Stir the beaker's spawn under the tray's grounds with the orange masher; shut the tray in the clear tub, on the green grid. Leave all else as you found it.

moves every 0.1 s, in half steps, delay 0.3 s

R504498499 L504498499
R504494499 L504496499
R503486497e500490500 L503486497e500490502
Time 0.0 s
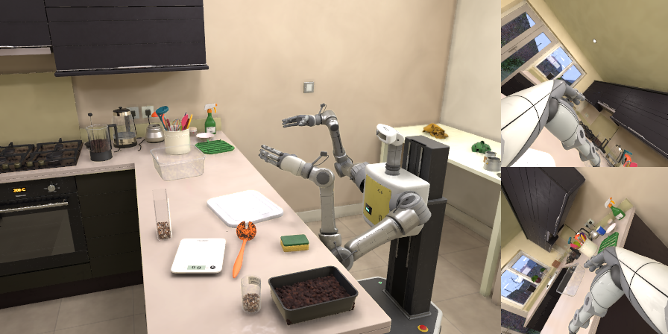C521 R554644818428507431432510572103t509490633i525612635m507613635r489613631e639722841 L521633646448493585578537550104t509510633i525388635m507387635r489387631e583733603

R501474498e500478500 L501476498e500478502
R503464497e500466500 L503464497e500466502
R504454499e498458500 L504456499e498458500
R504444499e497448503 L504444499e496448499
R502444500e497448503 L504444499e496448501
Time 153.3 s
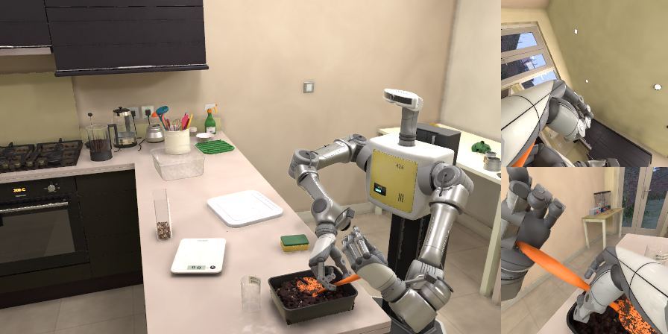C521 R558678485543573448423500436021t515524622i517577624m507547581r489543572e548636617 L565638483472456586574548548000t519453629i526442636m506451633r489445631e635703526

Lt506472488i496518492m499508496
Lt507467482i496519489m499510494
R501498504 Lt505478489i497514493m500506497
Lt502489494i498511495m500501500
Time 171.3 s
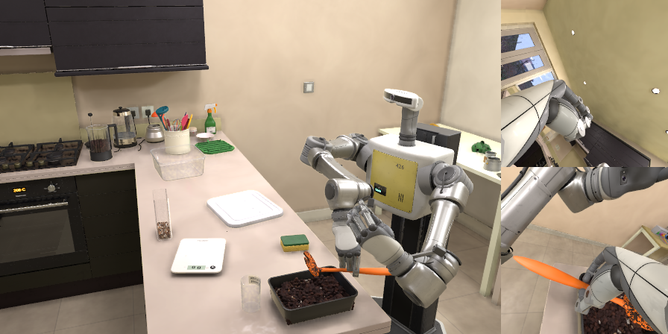C521 R571677500516598506486509401006t517535622i518567624m507548568r489547560e558621611 L566616480472456586574548548000t519451629i522444635m505454631r489445631e633692520

R468452530500518502500t500511496 Li500498501m500494503
R459468536502522501500t500511496
R452484540503526503500t500511496e482474527 Lt502491497i498506497m500502499
R447494543501530504500t500511496e479472532 Lt505475490i496516492m500507496
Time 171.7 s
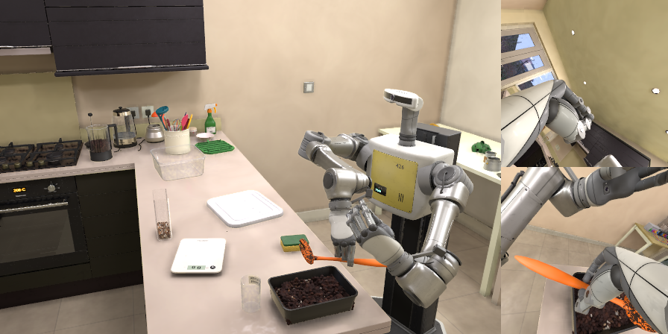C521 R567669503516599505479509403006t517535622i518567624m507548568r489547560e556616614 L566616480472456586574548548000t518456629i526445636m506450633r489445631e633692520

R445496546501532504500t500511496 Lt507466483i495520488m499510494
R444500548503532503500t500511496 Lt505477489i496514492m499506496
R443502546503532503500t500511496 Lt502489495i496510496m501502499
R445502546501532504500t500511496 Lt500499499i499508498m501497503
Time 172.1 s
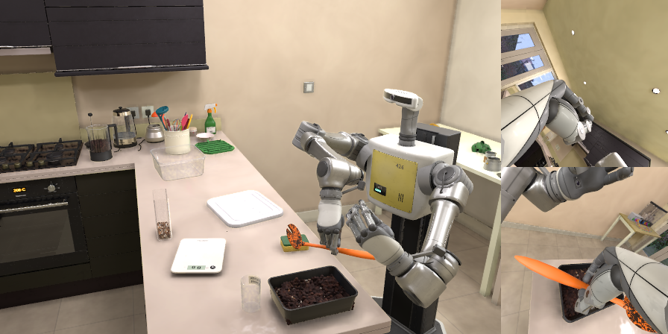C521 R558665510515599504462509408006t517535622i518567624m507548568r489547560e551609621 L566616480472456586574547548000t518456629i525448634m506449633r489445631e633692520

R443500546501532504500t500511496 Lt499506501i502504499m501495503
R443500546503532503500t500511496e491486521 Lt498512503i501499501m501494503
R443502546503532503500t500511496 Lt498511503
R445502546503532505500t499511496
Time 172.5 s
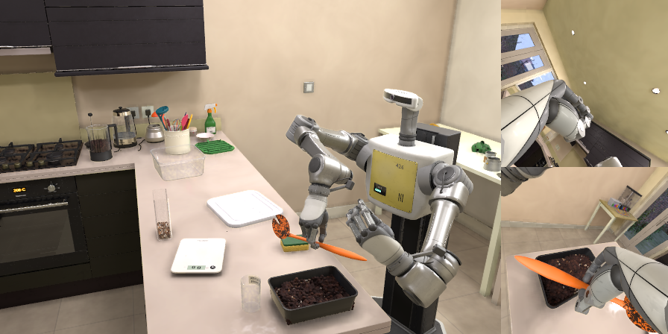C521 R546665518513599501442509419006t517535622i518567624m507548568r489547560e546605629 L566616480472456586574548548000t519452628i525445636m506453631r489445631e633692520

R445504546503530505500t499511496 Lt502492497i498507497m500502499
R443506546501530504500t499511496 Lt505474490i496516492m499507496
R443510546501532504500t499511496 Lt507466484i495520489m499510495
R443514546503532503500t499511497e492502510 Lt505477489i495513493m499506496
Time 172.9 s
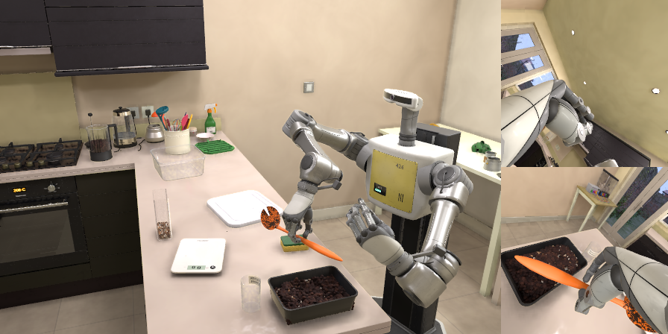C521 R534666527511599500425508435006t517535622i518567624m507548568r489547560e544602634 L566616480472456586574548548002t517463631i526444636m507447634r489445631e633692520

R445518546503532503500t499511496e495502505 Lt502488495i496509496m499502499
R445520546503532503500t499511496 Lt501497498i499506498m499500500
R445524546501532506500t499511496 Lt499505501i499502500m500497502
R443524544501532506500t499511496 Lt498512503i499497501m500496502
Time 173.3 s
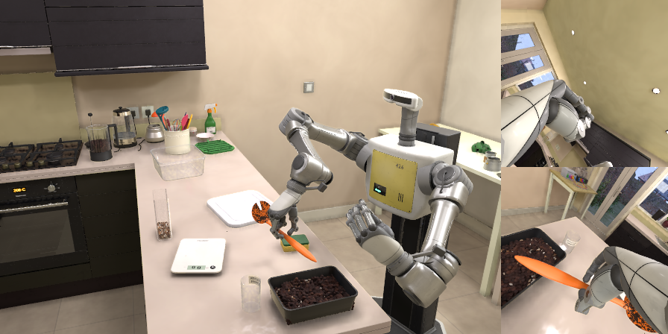C521 R522669536508600499412507453006t517535622i518567624m507548568r489547560e541601639 L566616480472456586574548548000t519452628i525447635m507451633r489445631e633692520

R443528546503532503500t499511496
R445526546503532503500t499511496 Lt499504501i500500501m500499500
R445526546501532504500t499511496e493516497 Lt503484494i498510496m500505498
R445526544501532504500t499511496i502488495 Lt506469486i495520490m500509495
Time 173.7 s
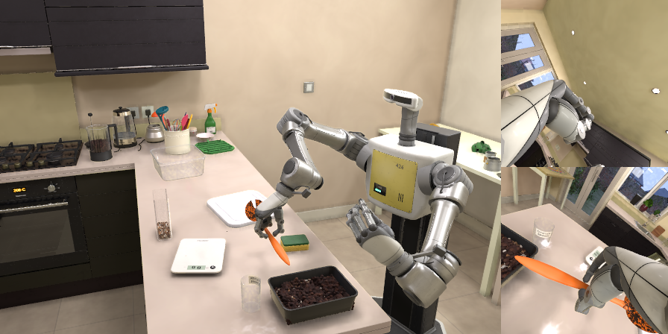C521 R510674545505600498403505474006t517535622i518567624m507548568r489547560e539602641 L566616480472456586574548548000t518457630i526446636m506449634r489445631e633692520

R445526544501532504500t499511496 Lt506470485i495518490m500509495
R445526544503530503500t499511496 Lt505478489i497514492m500505497
R449524543503528505500t499511496 Lt503488494i499511495m499502499
R461518534501524504500t499511496 Lt501496497i502507497m498499500
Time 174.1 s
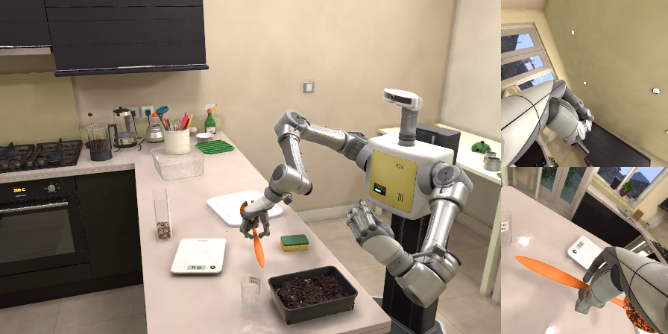C521 R499679553503600498400503497006t517535622i518567624m507548568r489547560e537605643 L566616480472456586574548548000t518455629i525449635m506450633r489445631e633692520

R475512524500516502500t499511496 Lt499505501i504502500m499497502
R487504513500508502500t499511496 Lt498512503i501497501m500495502
Rt499511496 Li500497501m500496502
Rt499511496 Lt499503501i499500500m500499500
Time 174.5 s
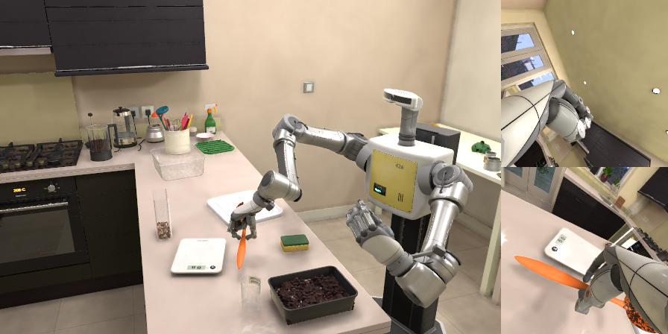C521 R488685561501600499401501517006t517535622i518567624m507548568r489547560e535609643 L566616480472456586574547548000t519453628i525446635m506450633r489445631e633692520

Rt499511496 Lt503483494i497511495m500505497
Rt499511496 Lt507468486i495520490m499509495
Rt499511496 Lt506469485i495518490m499509495
Rt499511496 Lt504479490i497515492m500505497
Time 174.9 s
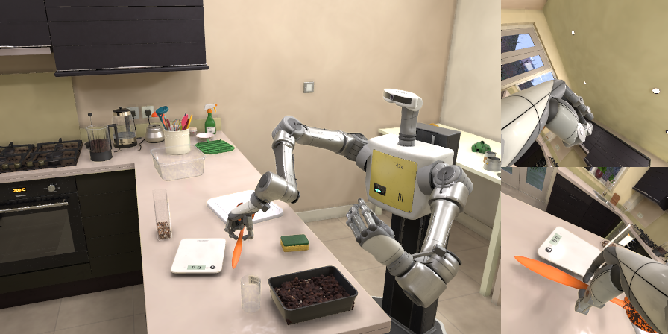C521 R486686562500600500402500520006t517535622i518567624m507548568r489547560e534610643 L566616480472456586574548548002t517463631i526444636m506446635r489445631e633692520

R501502504t499511496 Lt502490495i498512495m501500500
R501508504t499511496 Lt500498498i500508497m501496502
R501520504t499511496e501514487 Lt499506501i503504499m501495503
R501532504t499511496 Lt498513503i500498501m501494503
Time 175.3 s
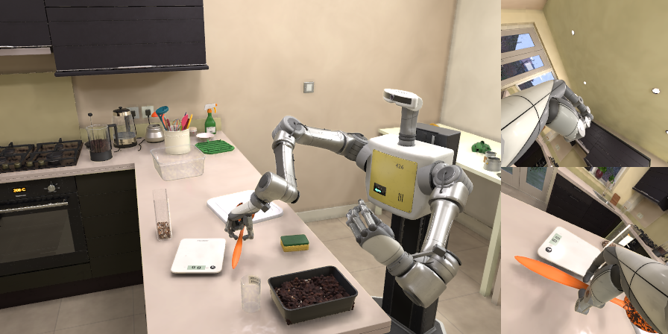C521 R486686562500600500402500520006t517535622i518567624m507548568r489547560e534610643 L566616480472456586574548548000t519451628i523444635m505454630r489445631e633692520

R503538503t498511496
R501542504t498511496 Lm500496502
R500536502t498511496i502488494 Lt501494499i499505499m500501500
R501530504t498511496 Lt505477492i497515494m499506497
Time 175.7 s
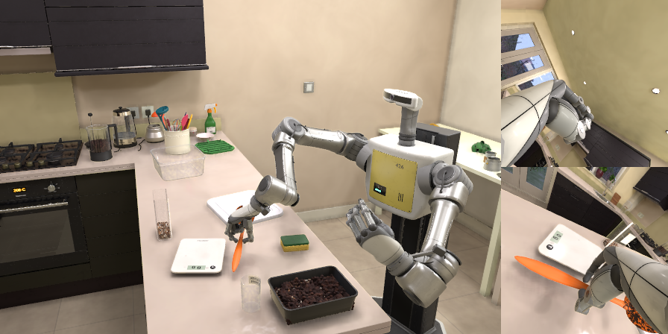C521 R486690562500600500402500520006t517535622i518567624m507548568r489547560e534612642 L566616480472456586574548548000t518456629i525445636m506450633r489445631e633692520

R501520504t498511496 Lt507465483i495522488m499510494
R501516504t498511496 Lt506472485i495517490
R501512504t498511496 Lt504483491i496513493m500504498
R500506502t498511496 Lt502493496i498511495m501498501
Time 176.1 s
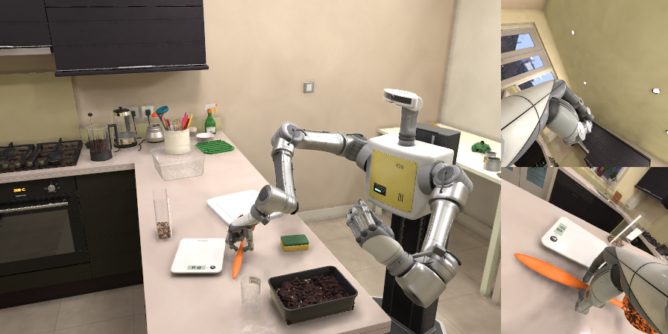C521 R486698562500600500402500520006t517535622i518566624m507548568r489547560e533616641 L566616480472456586574547548000t518456630i525448635m506449634r489445631e633692520

R500502502t498512496 Lt500501500i498505499m501496503
Rt498512496 Lt498510502i497498501m501494503
Rt498512496 Lt498513503i499497501m501494503
Rt498512496 Lt498511503
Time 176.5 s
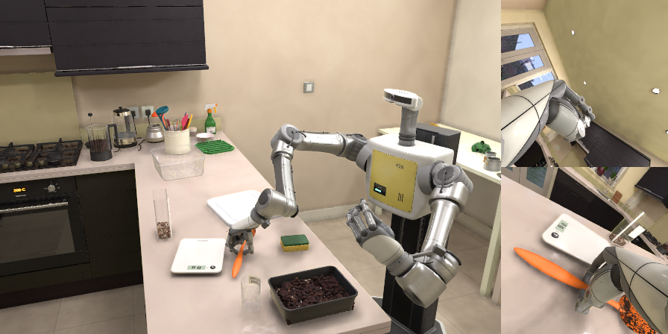C521 R486700562500600499402500520006t517534622i518566624m507548568r489547560e533618641 L566616480472456586574548548000t519450627i529448634m505453631r489445631e633692520

Rt498511496i502489495 Lt499505502i499500500m500498501
Rt499505498i501495498 Lt503485495i497510496m499504498
Rt500499500i500500501 Lt506469487i495519491m499509496
Ri500501500 Lt507468485i495519490m499509495
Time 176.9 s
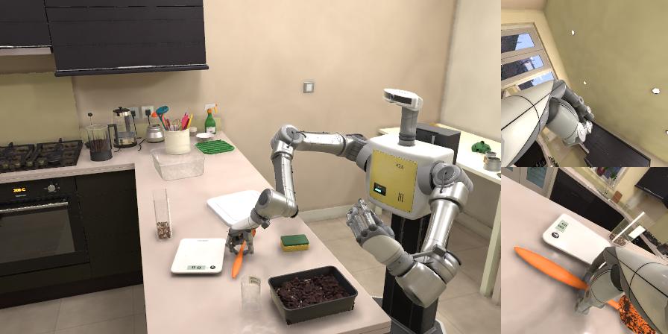C521 R486701562500600499402500520006t517534622i518566624m507548568r489547560e533618641 L566616480472456586574548548001t517462630i526444636m507447634r489445631e633692520

R503500503t500499500 Lt504480491i497514493m500505497
Rt500499500i500501500 Lt502491495i499511495m500501499
Rt500498500i500502500 Lt500499499i501507498m501497502
Rt499494500i499506500m500500501r500499501 Lt499508502i502502500m500495503
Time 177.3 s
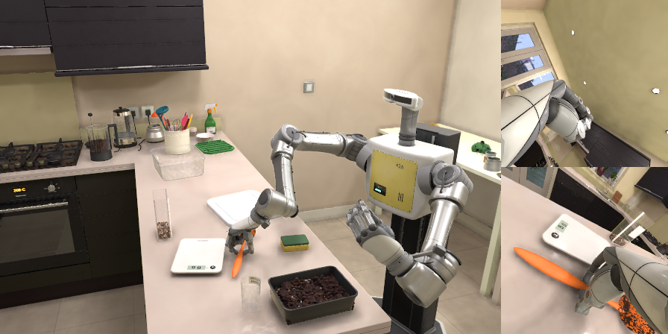C521 R486700562500600499402500520008t517533622i518567624m507548568r489547560e533618641 L566616480472456586574548548000t519453629i524446635m506452632r489445631e633692520

Rt498491500i498511499m500499506r500498505 Lt498511503i500498501m500495503
Rt499491500i499510499m500498508r500497507
Rt499495500i499505500m500499508r500498507 Lt499505501i500499500
Rm500500506r500499505 Lt503485496i498509496m500504498
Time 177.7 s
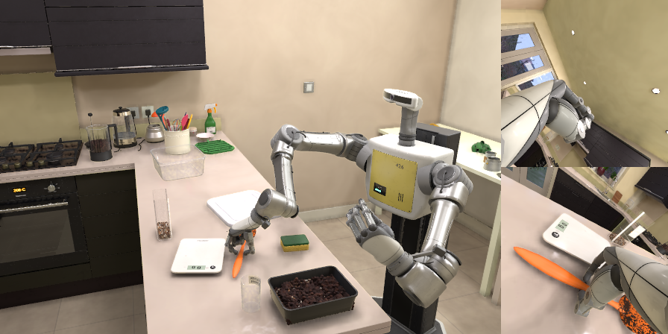C521 R486701562500600500402500520012t516531622i518570624m507548568r489547561e533618641 L566616480472456586574548548000t518454629i526446636m506451633r489445631e633692520

Rr500500504 Lt506470488i496517491m500508495
Lt507467483i496516490m500509494
Lt505478489i498514492m500505497
Rm500500501 Lt502488494i502510495m499502498
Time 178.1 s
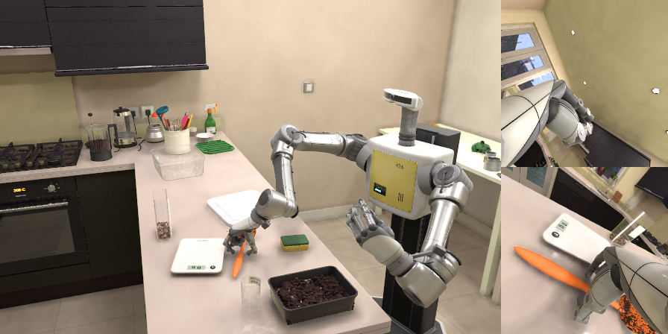C521 R486701562500600500402500520024t515522622i517579623m507547578r489544569e533618641 L566616480472456586574548548000t517460631i524449634m506448634r489445631e633692520

Lt501498498i501505498m498500500
R501496504 Lt499506501i501500500m499498501
R501494504 Lt498510503i501497502m500497502
R500466502e507486496
